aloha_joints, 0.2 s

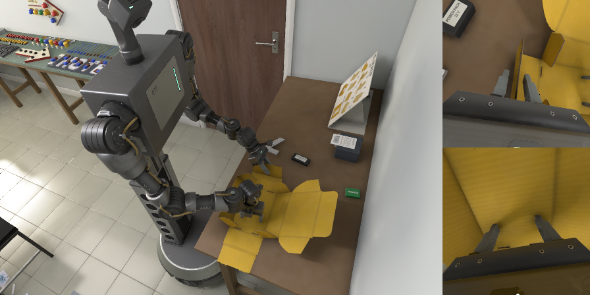R joints 10 -2 -24 76 -26 -85 -38, 421 -87 795, -1 -1 -100, 100 -3 0, 76. L joints -8 9 -19 99 -6 -54 21, 450 162 842, 54 -17 -82, -16 -98 10, 30. Torso joints 943. Base. Camera 619 -680 1944, -29 62 -73, 95 30 -13
[-0.132, 0.157, -0.335, 1.725, -0.101, -0.942, 0.358, 0.27, 0.172, -0.031, -0.423, 1.319, -0.450, -1.488, -0.667, 0.69, 0.943, 0.000, 0.000, 0.000]

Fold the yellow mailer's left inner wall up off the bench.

[-0.121, 0.153, -0.336, 1.707, -0.100, -0.934, 0.356, 0.27, 0.171, -0.031, -0.422, 1.319, -0.450, -1.488, -0.667, 0.69, 0.943, 0.000, 0.000, 0.000]
